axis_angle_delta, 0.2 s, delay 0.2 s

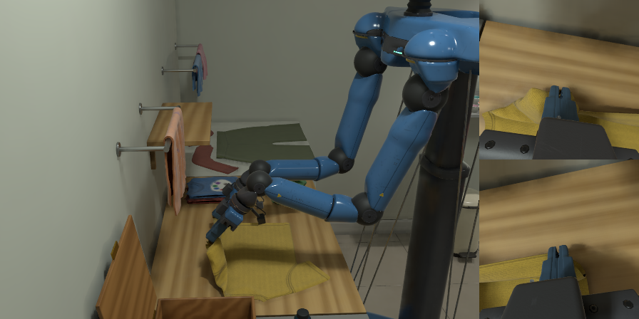R 626 -111 64, 68 -3 -74, -4 -100 0, 3. L 649 145 130, 63 -5 -77, -8 -100 0, 3. Base. Camera 663 1422 901, -7 -92 -38, -100 8 -1

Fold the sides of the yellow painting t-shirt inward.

right position: -1.4 0.1 -0.8; rotation: 0.06 -1.00 -0.03 1.4; gripper: 0.1
left position: -3.5 0.4 -2.3; rotation: -0.02 -0.22 0.97 9.6; gripper: 0.1
base: 0.0 0.0 0.0
